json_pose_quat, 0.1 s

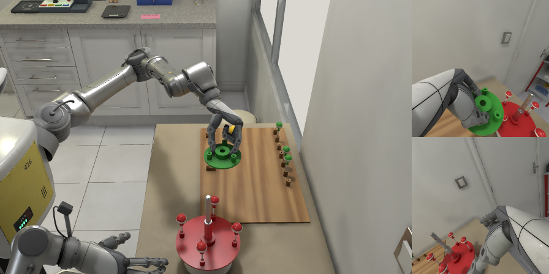R 509 -121 258, 43 73 -53, 85 -52 -2, 104, tips 9 -10 133, 25 112 135, 7 113 135, -11 113 131. L 636 221 288, -3 -62 -79, -100 4 1, 22, tips 14 -23 134, 17 -75 135, 7 -48 68, -11 -47 60. Base. Camera 752 -586 986, -16 76 -62, 98 20 0
{"right": {"position": [0.509, -0.121, 0.258], "rotation": [0.243, -0.765, -0.424, -0.419], "gripper": 0.104, "thumb": [0.009, -0.010, 0.133], "index": [0.025, 0.112, 0.135], "middle": [0.007, 0.113, 0.135], "ring": [-0.011, 0.113, 0.131]}, "left": {"position": [0.636, 0.221, 0.288], "rotation": [0.238, 0.657, -0.680, 0.223], "gripper": 0.022, "thumb": [0.014, -0.023, 0.134], "index": [0.017, -0.075, 0.135], "middle": [0.007, -0.048, 0.068], "ring": [-0.011, -0.047, 0.060]}, "base": [0.000, 0.000, 0.000]}

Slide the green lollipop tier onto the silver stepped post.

{"right": {"rotation": [0.244, -0.765, -0.424, -0.419]}, "left": {"position": [0.634, 0.176, 0.320], "rotation": [0.243, 0.644, -0.691, 0.220], "gripper": 0.008, "thumb": [0.015, -0.039, 0.130], "index": [0.019, -0.059, 0.131], "ring": [-0.011, -0.046, 0.060]}}
